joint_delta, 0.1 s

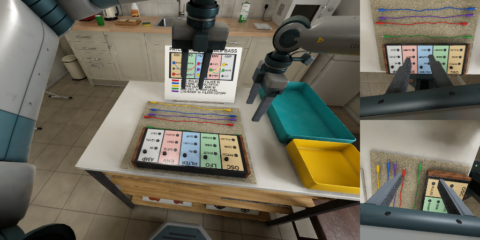R joints 115 44 -109 110 -74 83 -27, 563 -236 187, 0 0 -100, -100 2 0, 88. L joints 112 16 -85 100 -70 100 -86, 526 6 309, 5 5 -100, 13 -99 -5, 43. Torso joints 690. Base. Head 6 47. Camera 135 6 564, 67 7 -74, 10 -100 0

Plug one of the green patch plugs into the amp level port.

R492500498502493493502460 L506518461542465501600475 B500500500
